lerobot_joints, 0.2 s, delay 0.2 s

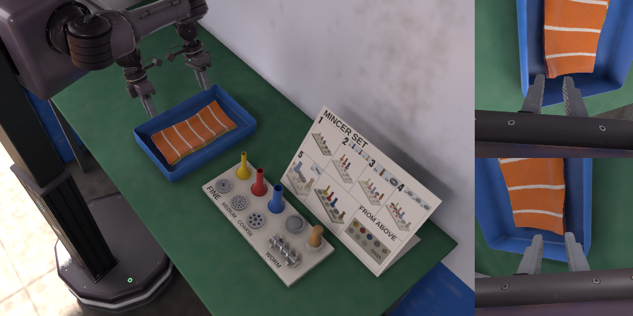R joints 82 4 -126 64 -77 2 -13, 480 -155 112, -10 -40 -91, 22 89 -41, 28. L joints 53 18 -97 101 -53 -27 145, 270 -104 112, -9 -40 -91, -21 -89 41, 24. Torso joints 912. Base. Camera -344 -1015 1267, 45 39 -80, 64 -76 -1
{"right_j1.pos": 82.1, "right_j2.pos": 4.1, "right_j3.pos": -126.2, "right_j4.pos": 64.3, "right_j5.pos": -76.8, "right_j6.pos": 2.4, "right_j7.pos": -13.0, "right_grip.pos": 25, "left_j1.pos": 52.9, "left_j2.pos": 17.7, "left_j3.pos": -97.0, "left_j4.pos": 101.5, "left_j5.pos": -52.6, "left_j6.pos": -27.0, "left_j7.pos": 144.6, "left_grip.pos": 22, "t1.pos": 912.2, "forward.pos": 0.0, "left.pos": 0.0, "turn_left.pos": 0.0}

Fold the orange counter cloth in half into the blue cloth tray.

{"right_j1.pos": 86.2, "right_j2.pos": 3.5, "right_j3.pos": -125.9, "right_j4.pos": 66.1, "right_j5.pos": -76.8, "right_j6.pos": 7.3, "right_j7.pos": -8.9, "right_grip.pos": 49, "left_j1.pos": 57.8, "left_j2.pos": 21.1, "left_j3.pos": -95.6, "left_j4.pos": 106.4, "left_j5.pos": -59.8, "left_j6.pos": -23.6, "left_j7.pos": 146.6, "left_grip.pos": 49, "t1.pos": 912.3, "forward.pos": 0.0, "left.pos": 0.1, "turn_left.pos": 0.0}
